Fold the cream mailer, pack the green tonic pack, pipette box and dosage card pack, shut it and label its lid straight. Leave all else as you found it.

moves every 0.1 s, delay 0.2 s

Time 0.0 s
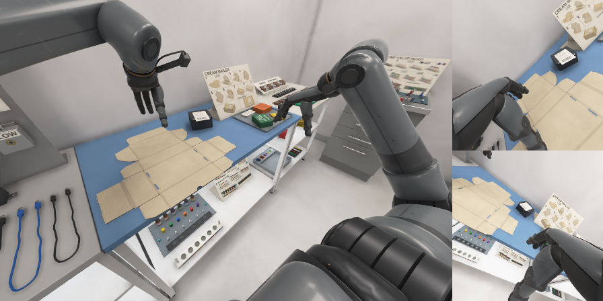C538 R552559362500600500445500584096t517487622i529606624m506607625r482607621e605574292 L446549359500600500555500417096t517513622i529394623m506393625r482393621e413513262 E466538

hold
R500498500 L500498500
R500495500e500495500 L500495500e500495500
R500490500e500490499 L500490500e500489500
R500485499e500485499 L500485499e499484500
R500480499e500481500 L500480499e500481500
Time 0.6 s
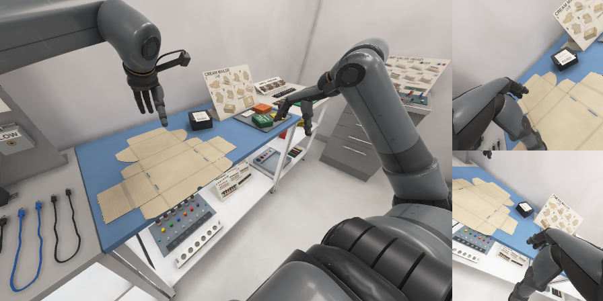C538 R552558362500600500445500584096t517487622i529606624m506607625r482607621e605574292 L446549359500600500555500417096t517513622i529394623m506393625r482393621e414513262 E466538

R500476500e500477501 L500476500e501479500
R500474500e500476502 L500474500e501478500
R500476500e500477502 L500476500e501478500
R500479499e500479501 L500479499e500479500
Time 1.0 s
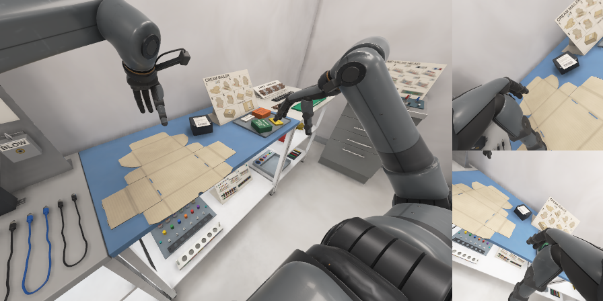C538 R552557362500600500445500584096t517487622i529606624m506607625r482607621e605573292 L446547359500600500555500417096t517513622i529394623m506393625r482393621e414513262 E466538

R500479499e500480500 L500480499e500480500
R499480500e500480500 L499481500e500480500
R499480500e500480500 L499480500e500480500
R500481500e500481500 L500480500e500480500
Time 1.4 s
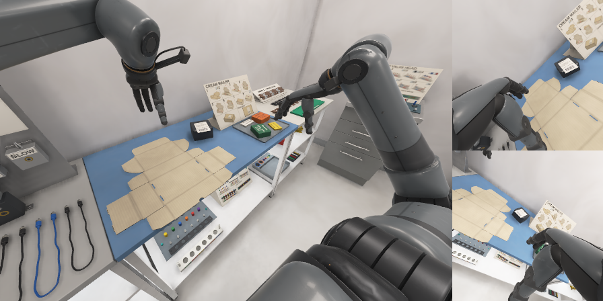C538 R552557362500600500445500584096t517487622i529606624m506607625r482607621e605574293 L446547359500600500555500417096t517513622i529394623m506393625r482393621e414513262 E466538

R500480500e500480500 L500480500e500480500
R500481500e500480500 L500481500e500480500
R500480499e500480500 L500480500e500480500
R500480499e500481499 L500480500e500480500
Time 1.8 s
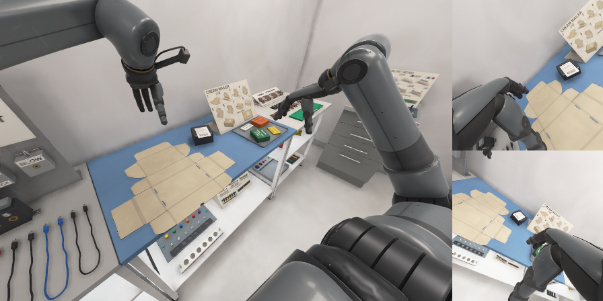C538 R552557362500600500445500584096t517487622i529606624m506607625r482607621e605574293 L446547359500600500555500417096t517513622i529394623m506393625r482393621e414513262 E466538

R500480500e500480500 L500480499e499480500
R500479500e500479500 L500479499e500480500
R500481500e500481500 L500481500e500480500
R500481500e500481500 L500481500e500480500
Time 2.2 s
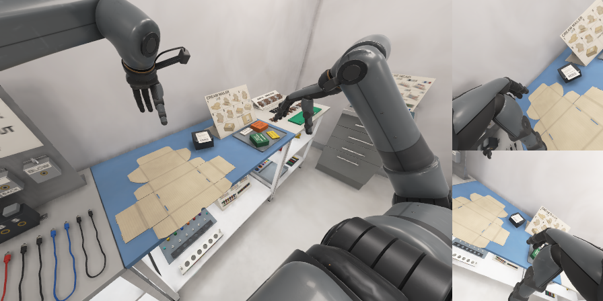C538 R552557362500600500445500584096t517487622i529606624m506607625r482607621e605574293 L446547359500600500555500417096t517513622i529394623m506393625r482393621e414513262 E466538

R500480500e500480500 L500480500e500480500
R500480500e500480500 L500480500e500480500
R500480499e500480500 L500480499e500480500
R500481499e500481499 L500481499e499481500
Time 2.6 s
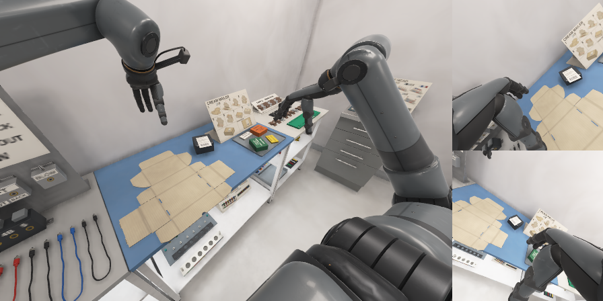C538 R552557362500600500445500584096t517487622i529606624m506607625r482607621e605574293 L446547359500600500555500417096t517513622i529394623m506393625r482393621e414513262 E466538

R500484500e500482498 L500484500e498482500
R499490500e500487497 L500490500e498486500
R499495500 L500496500e499493500
hold
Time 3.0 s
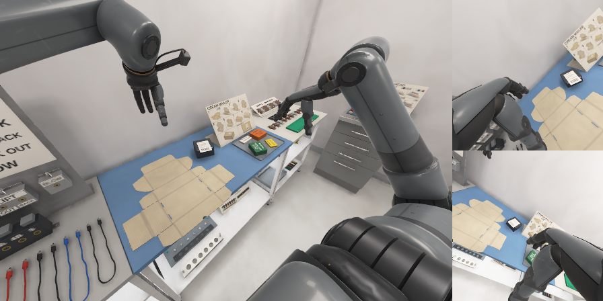C538 R552559362500600500445500584096t517487622i529606623m506607625r482607621e605574292 L446549359500600500555500417096t517513622i529394623m506393625r482393621e413513262 E466538

hold
hold
hold
B499500498
B493500491
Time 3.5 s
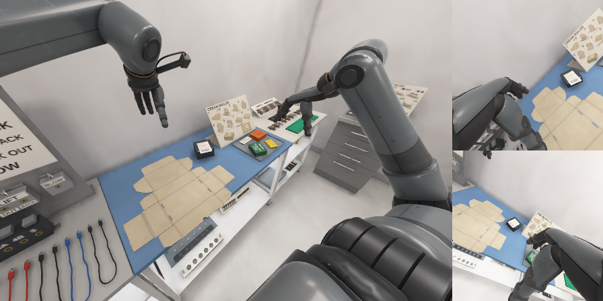C538 R552559362500600500445500584096t517487622i529606623m506607625r482607621e605574292 L446549359500600500555500417096t517513622i529394623m506393625r482393621e413513262 E466538

B483500478
R504499497 B472501464
L507496495 B463502451
B454503442
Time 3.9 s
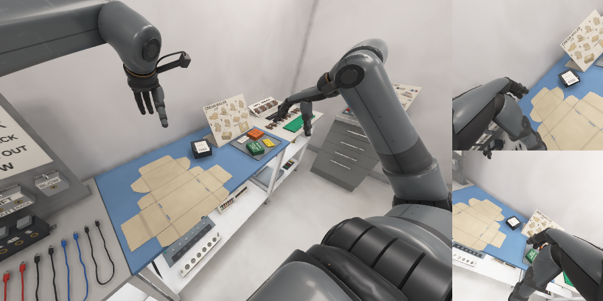C538 R552559361500600500445500584096t517487622i529606623m506607625r482607621e606574290 L446550359500600499555499417096t517513622i529394623m506393625r482393621e415513261 E466538

B447503435
R502499496 L501498497 B444504431
B442504428
B441504427
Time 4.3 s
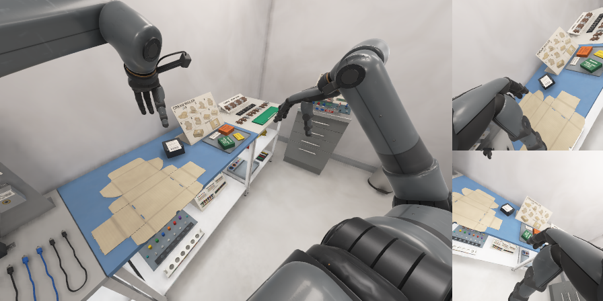C538 R552559362499600500445500584096t517487622i529606623m506607625r482607621e608575285 L446549359500600500555500417096t517513622i529394623m506393625r482393621e416513262 E466538

B442504430
B446504434
R498499500 B452503441
B459502451
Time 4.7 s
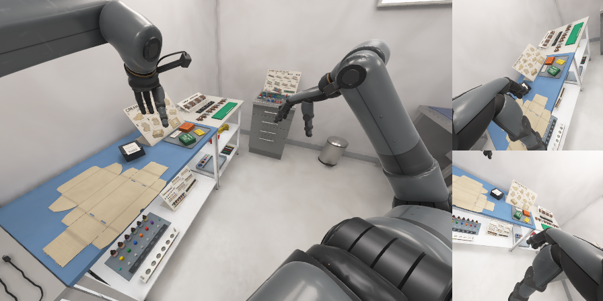C538 R553559361499600500445500584096t517487622i529606623m506607625r482607621e604575291 L446549359500600500555500417096t517513622i529394623m506393625r482393621e413513262 E466538

B468502462
L494502502 B478501473
R495500503 B488501487
R495501504 L495502503 B498501497
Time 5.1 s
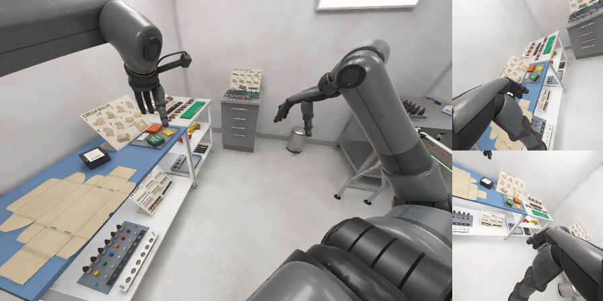C538 R552559362499600500445499584096t517487622i529606623m506607625r482607621e604575292 L446549359499600500555500417096t517513622i529394623m506393625r482393621e413513263 E466538

B508501497
B517501493
B524500487
B532500483
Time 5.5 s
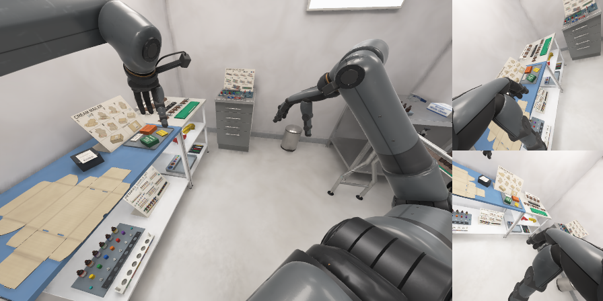C538 R552559362499600500445499584096t517487622i529606623m506607625r482607621e604575293 L446549359499600500555500417096t517513622i529394623m506393625r482393621e413513263 E466538

B539499480
B546499480
B551499479
B557499479
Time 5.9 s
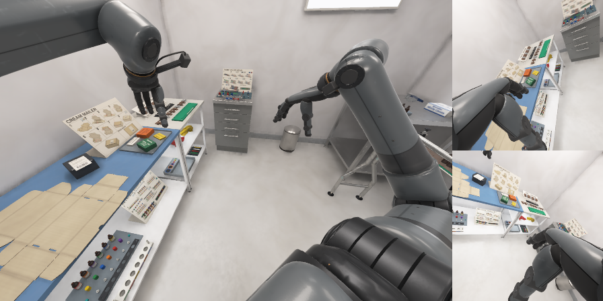C538 R552559362500600500445499584096t517487622i529606623m506607625r482607621e604575292 L446549359500600500555500417096t517513622i529394623m506393625r482393621e413513263 E466538

B562498476
B565498475
B566498476
B568498477
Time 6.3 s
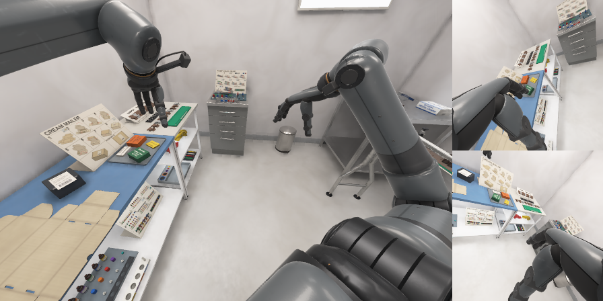C538 R552559362500600500445500584096t517487622i529606623m506607625r482607621e605575292 L446549359500600500555500417096t517513622i529394623m506393625r482393621e413513263 E466538

B569498475
L500500500 B568498476
B567498478
B565498479
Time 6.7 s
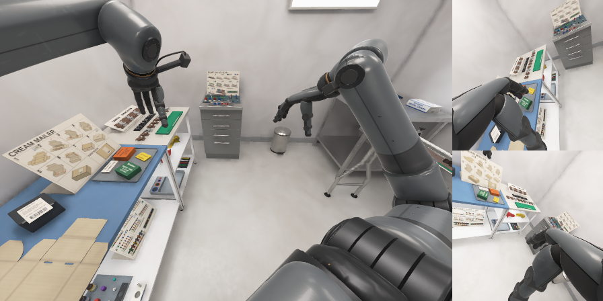C538 R552559362500600500445500584096t517487622i529606623m506607625r482607621e603574294 L446549359500600500555500417096t517513622i529394623m506393625r482393621e412513266 E466538

B561498480
B557498481
B552499484
B546499487
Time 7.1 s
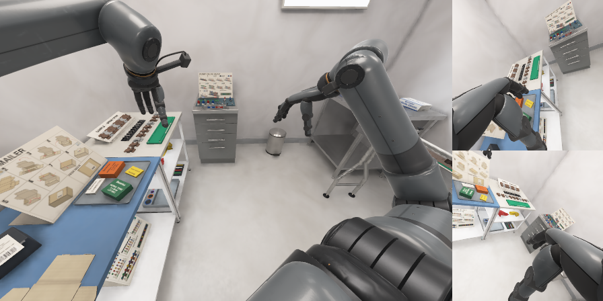C538 R552559362500600500445500584096t517487622i529606623m506607625r482607621e605574291 L446549359500600500555500417096t517513622i529394623m506393625r482393621e414513262 E466538

B539499488
L500499498 B532499489
L501498497 B525499493
B516499496
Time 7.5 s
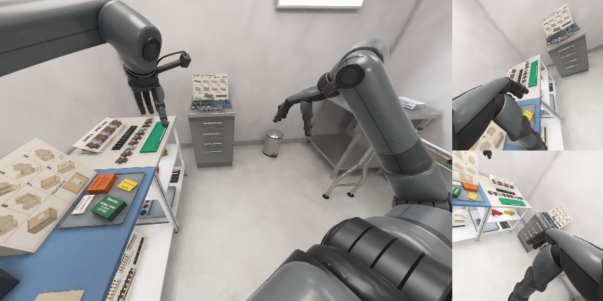C538 R552559362500600500445500584096t517487622i529606623m506607625r482607621e605574292 L446549359500600499555500417096t517513622i529394623m506393625r482393621e413513263 E466538

B508499498
B502499502
B498499509
B497499518
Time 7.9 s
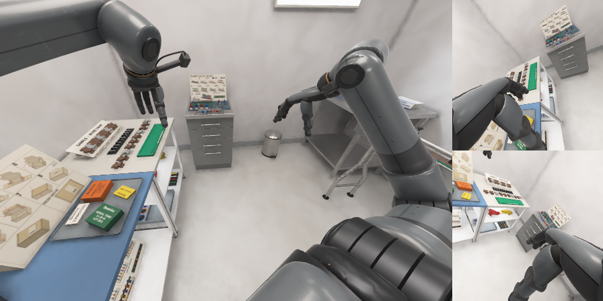C538 R552559362500600500445500584096t517487622i529606623m506607625r482607621e605574291 L446549359500600499555500417096t517513622i529394623m506393625r482393621e414513261 E466538

B496499528
R497500501 B495499537
L497501500 B494499545
R498499499 B493499551
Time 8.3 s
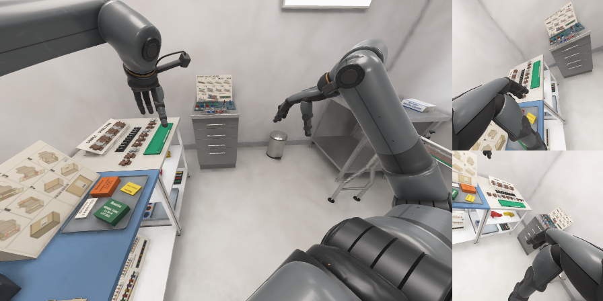C538 R552559362499600500445500584096t517487622i529606623m506607625r482607621e604575292 L446549359500600500555500417096t517513622i529394623m506393625r482393621e413513262 E466538

L499499498 B492499558
B491499563
B491499568
R499500500 B490499573
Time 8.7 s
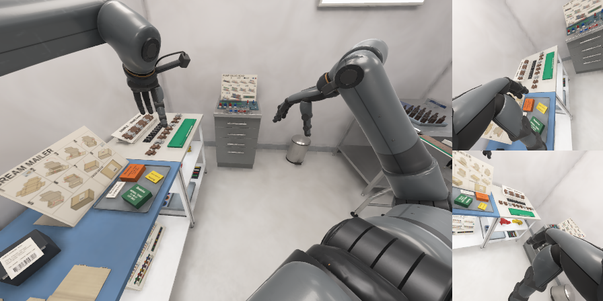C538 R552559362500600500445500584096t517487622i529606623m506607625r482607621e605574292 L445549359500600500555500417096t517513622i529394623m506393625r482393621e413513262 E466538

L499500500 B490499576
B490499578
B490498579
R500499499 B490498579
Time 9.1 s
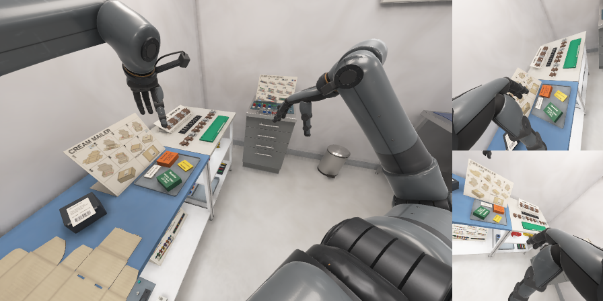C538 R552559362500600500445500584096t517487622i529606623m506607625r482607621e603574294 L445549359500600500555500417096t517513622i529394623m506393625r482393621e412513258 E466538

B490498578
L500500499 B490498575
B490498572
B491498568
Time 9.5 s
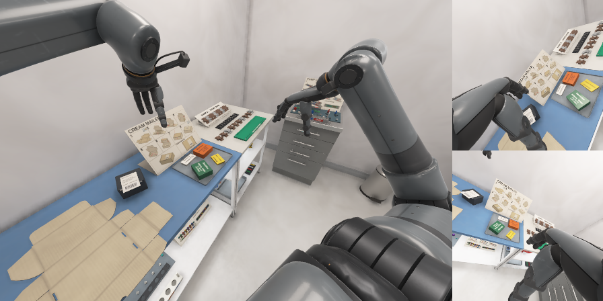C538 R552559362500600500445500584096t517487622i529606623m506607625r482607621e603574294 L445549359500600500555500417096t517513622i529394623m506393625r482393621e412513259 E466538

B492499563
L501499500 B493499558
R501500500 B494499552
B495499545
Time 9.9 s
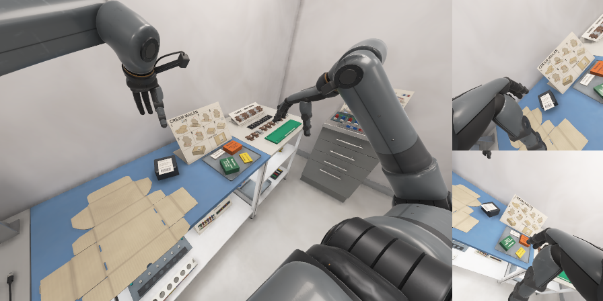C538 R552559362500600500445500584096t517487622i529606623m506607625r482607621e603574294 L445549359500600500555500417096t517513622i529394623m506393625r482393621e412513260 E466538

L501500500 B495499537
R501500500 B496499529
B498499520
R502500500 L502500501 B500499510
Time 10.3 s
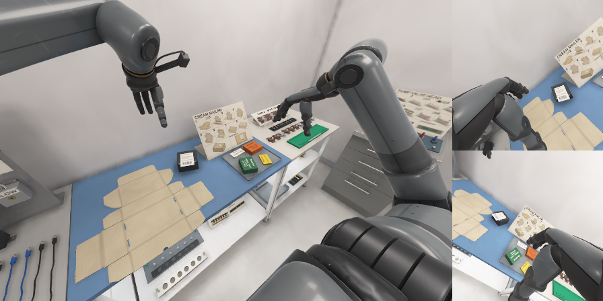C538 R552559362500600500445500584096t517487622i529606623m506607625r482607621e605574292 L445549359500600500555500417096t517513622i529394623m506393625r482393621e413513262 E466538

R502501500
hold
hold
hold
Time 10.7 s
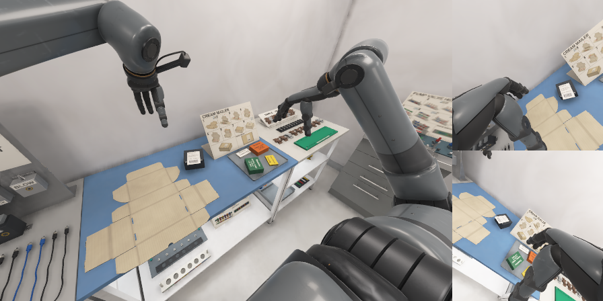C538 R552559362500600500445500584096t517487622i529606623m506607625r482607621e605574292 L446549359500600500555500417096t517513622i529394623m506393625r482393621e413513262 E466538

hold
B500500500 E509503
E533510
E565520
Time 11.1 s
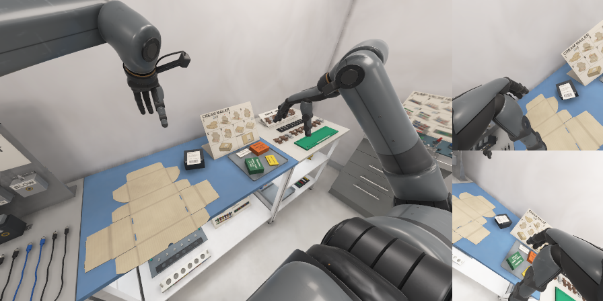C538 R552559362500600500445500584096t517487622i529606623m506607625r482607621e605575292 L446549359500600500555500417096t517513622i529394623m506393625r482393621e413513262 E466538

E593529
E606533
E598531
E570522
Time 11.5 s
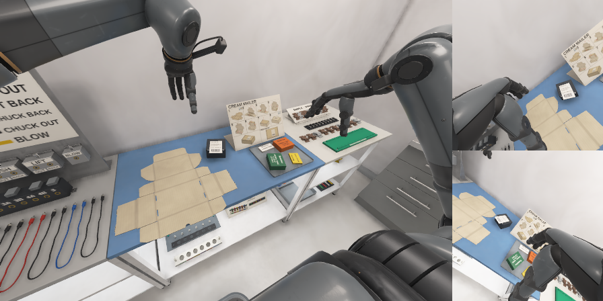C543 R587557342500600500471500596096t517487622i529606623m506607625r482607621e618573260 L484547369500600500529500404096t517513622i529394623m506393625r482393621e426511285 E482543

hold
hold
hold
hold
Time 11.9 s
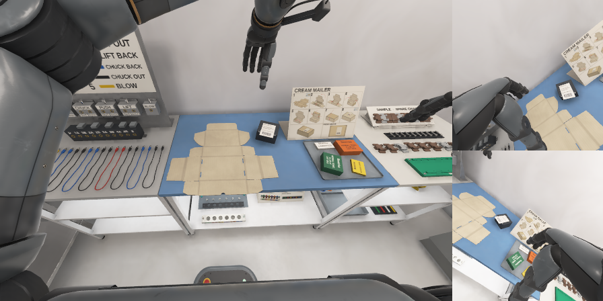C548 R615555313500600500499500600096t517487622i529606623m506607625r482607621e621571226 L524545368500600500501500400096t517513622i529394623m506393625r482393621e445509304 E499548

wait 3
Lt507496501i500497499m500499500
Lt537474501i501488494m500491498r500496499
Lt558444488i503473483m500475493r499487495
Lt549420467i504469477m500467487r497473485
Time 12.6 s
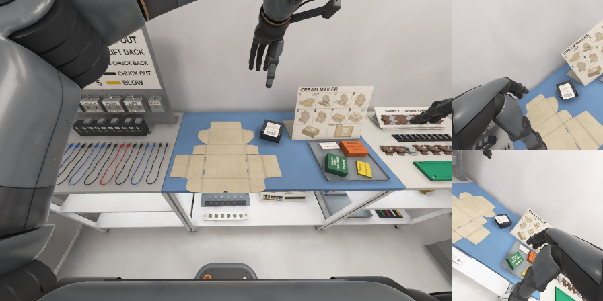C548 R616555311500600500501500600096t517487622i529606623m506607625r482607621e621571223 L526545368500600500500500400096t519512622i529393623m506393625r482393621e446509305 E500549

Lt510414454i503477481m500471484r497471480
Lt482438464
Lm500490491r499489490
Li501496495m500493493
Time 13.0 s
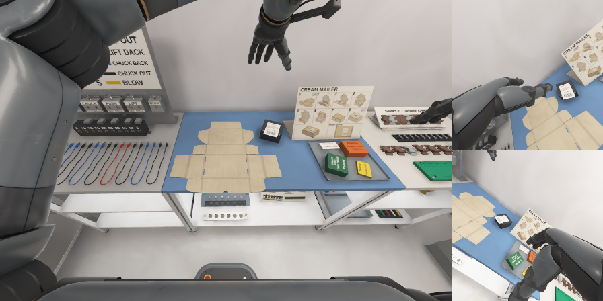C548 R616555311500600500501500600096t517487622i529606623m506607625r482607621e621571223 L526545368500600500500500400051t583429592i532365605m506359612r479367607e446509305 E500549

Lt494496499i501495494
L501501499
L504504498498500497500
L509510495496500493500
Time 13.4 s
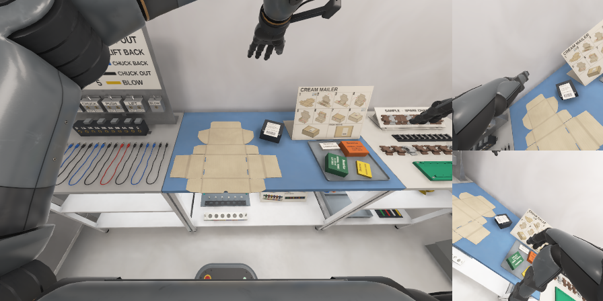C548 R616555311500600500501500600096t517487622i529606623m506607625r482607621e621571223 L526545368500600500500500400026t559398574i533361602m506347602r478356597e446509305 E500549

L515515491493500489500i500497496
L521520487489500484500e495514507
L527523482486499480500e494518508
L532522477482497476500e493524510
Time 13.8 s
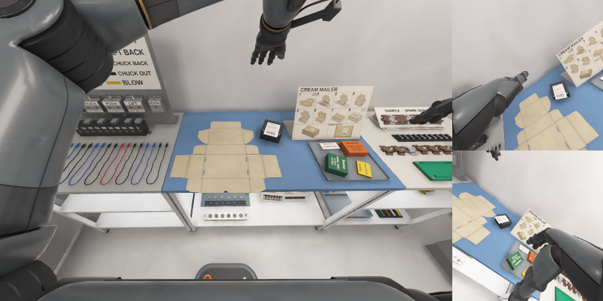C548 R616555311500600500501500600096t517487622i529606623m506607625r482607621e621571223 L531549365509599494499494400026t559397574i533361601m506347601r478356597e445512307 E500549

L535519472477494472500e492529511
L536514470473492468500e488532510
L535507470467489466500e487537509
L530497473462485465500e487542508
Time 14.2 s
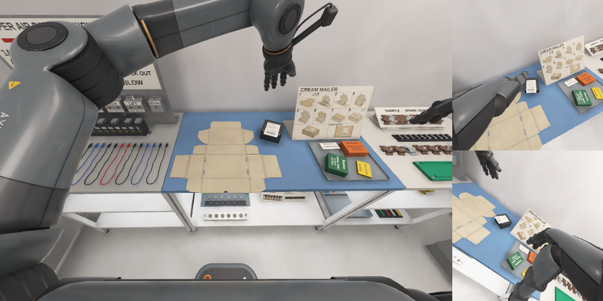C548 R616555311500600500501500600096t517487622i529606623m506607625r482607621e621571223 L546558354543585470497468405026t559397574i533361601m506347601r478356597e442522311 E500549

L525487479456481463500e483545505
L517480490450479463500e483548503
L506477504444477464500e482553498
L494478519439475465500e482555494
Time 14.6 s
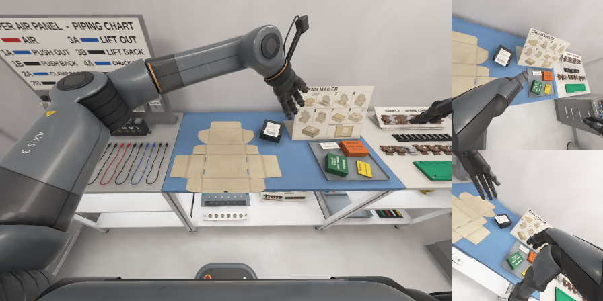C548 R616555311500600500501500600096t517487622i529606623m506607625r482607621e621571223 L561555342583527452487425435026t559397574i533361601m506347601r478356597e436539314 E500549

L481486534434474466500e482557489
L469498546431475468500e482556484
L457516554429476469500e482555479
L448535557428476469500e482554474
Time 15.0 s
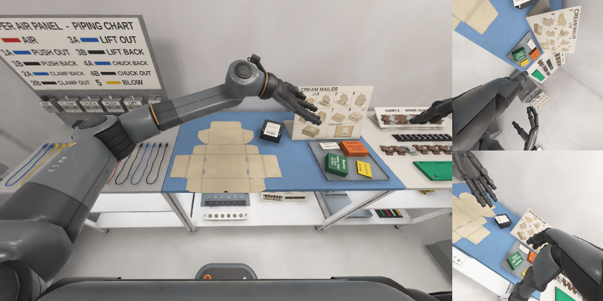C548 R616555311500600500501500600096t517487622i529606623m506607625r482607621e621571223 L560544351588453499453412505026t559397574i533361601m506347601r478356597e429562312 E500549

L442554553427476470500
L440572541428478472500
L442587526429479473500
L445595510431480475500
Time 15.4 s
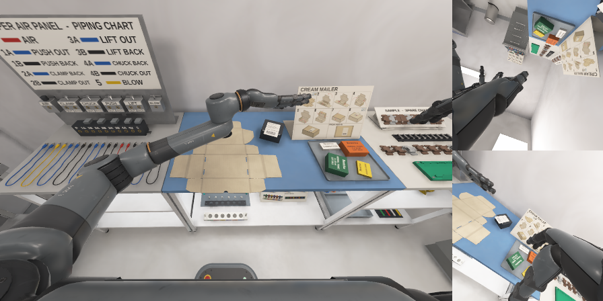C548 R616555311500600500501500600096t517487622i529606623m506607625r482607621e621571223 L538558377551466579414477546026t559397574i533361601m506347601r478356597e421584301 E500549

L449595494437481477500e489536457
L448589484443481481500e491534454
L447576479453483486500e491526456
L442565478463485491500e490520458
